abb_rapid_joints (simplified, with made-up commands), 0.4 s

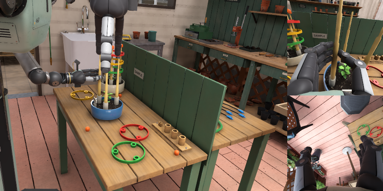R joints 0 133 10 122 -71 41 43, 385 -405 1238, 0 0 -100, 0 100 0, 126, tips 0 -75 145, 23 74 147, 0 74 147, -23 74 147. L joints -46 29 -33 119 70 14 110, 315 343 941, 91 40 -1, 40 -91 1, 9, tips 0 14 144, 23 -12 146, 0 -12 146, -23 -13 146. Torso joints 823. Base. Camera 404 -933 1363, 12 92 -38, 99 -10 10
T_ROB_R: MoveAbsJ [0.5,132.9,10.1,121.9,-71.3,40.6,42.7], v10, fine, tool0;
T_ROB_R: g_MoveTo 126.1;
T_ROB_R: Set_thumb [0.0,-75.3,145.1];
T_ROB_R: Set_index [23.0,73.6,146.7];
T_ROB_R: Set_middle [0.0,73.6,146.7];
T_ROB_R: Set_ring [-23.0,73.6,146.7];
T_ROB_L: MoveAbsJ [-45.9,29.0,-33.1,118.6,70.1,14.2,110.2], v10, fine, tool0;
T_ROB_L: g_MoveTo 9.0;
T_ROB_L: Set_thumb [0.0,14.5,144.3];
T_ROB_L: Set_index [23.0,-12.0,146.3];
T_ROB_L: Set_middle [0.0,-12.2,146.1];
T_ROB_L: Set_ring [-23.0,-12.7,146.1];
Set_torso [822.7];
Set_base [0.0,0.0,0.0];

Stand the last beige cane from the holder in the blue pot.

T_ROB_L: MoveAbsJ [-45.0,27.8,-33.0,116.4,70.0,14.6,111.1], v30, fine, tool0;
T_ROB_L: g_MoveTo 0.0;
T_ROB_L: Set_thumb [0.0,3.4,140.1];
T_ROB_L: Set_index [23.0,-5.9,144.2];
T_ROB_L: Set_middle [0.0,-5.9,143.8];
T_ROB_L: Set_ring [-23.0,-6.8,144.0];
Set_base [-0.1,0.0,0.0];
